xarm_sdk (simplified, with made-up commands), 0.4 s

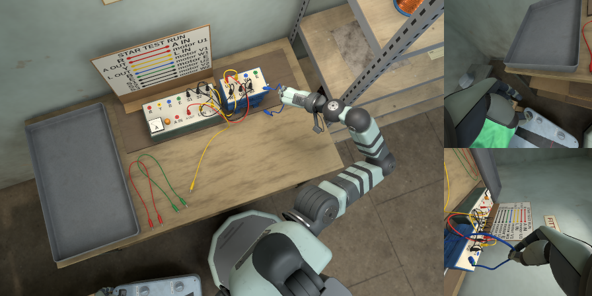R 380 -448 1170, 57 -31 -76, 73 62 29, 0, tips 12 35 105, 14 42 105, 5 37 53, -9 36 47. L 358 415 993, -13 -32 -94, -87 -42 27, 17, tips 13 -19 104, 13 -60 105, 5 -37 62, -8 -34 56. Base. Camera 220 25 2268, 16 -17 -97, -74 -68 0
right.set_servo_cartesian([379.8, -448.5, 1169.8, 158.9, 35.4, 117.6])
right.set_gripper_position(0)
right.move_thumb(11.9, 35.0, 104.9)
right.move_index(14.2, 41.7, 105.1)
right.move_middle(5.5, 37.4, 53.1)
right.move_ring(-8.5, 36.1, 47.0)
left.set_servo_cartesian([358.1, 414.8, 993.0, 164.2, -12.8, -60.8])
left.set_gripper_position(180)
left.move_thumb(12.9, -18.8, 104.2)
left.move_index(13.1, -60.2, 105.3)
left.move_middle(4.7, -36.7, 62.3)
left.move_ring(-8.2, -33.8, 55.9)
base.move(0.0, 0.0, 0.0)

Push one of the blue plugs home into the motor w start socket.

right.set_servo_cartesian([374.8, -443.5, 1157.1, 157.9, 35.4, 115.6])
right.move_thumb(14.6, 50.6, 99.0)
right.move_index(17.0, 27.6, 99.0)
right.move_middle(5.5, 37.4, 53.0)
right.move_ring(-8.5, 35.4, 47.2)
left.set_servo_cartesian([358.0, 415.3, 992.7, 164.1, -12.8, -60.7])
left.set_gripper_position(183)
left.move_thumb(13.0, -18.7, 104.2)
left.move_index(13.0, -60.7, 105.3)
left.move_middle(4.6, -36.8, 62.4)
left.move_ring(-8.2, -33.8, 55.4)
